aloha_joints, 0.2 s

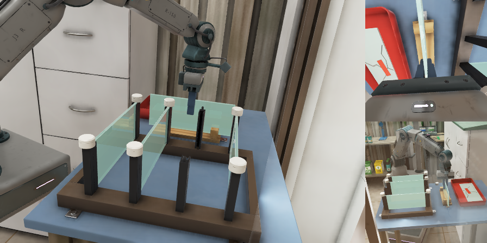R joints -44 38 20 77 -13 67 46, 390 491 85, -1 -1 -100, 33 -95 1, 6. Torso joints 436. Camera 742 -251 375, -42 83 -37, 87 48 8
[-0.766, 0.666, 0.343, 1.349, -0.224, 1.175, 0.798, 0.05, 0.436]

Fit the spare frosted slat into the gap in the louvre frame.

[-0.767, 0.632, 0.349, 1.287, -0.209, 1.268, 0.789, 0.00, 0.437]
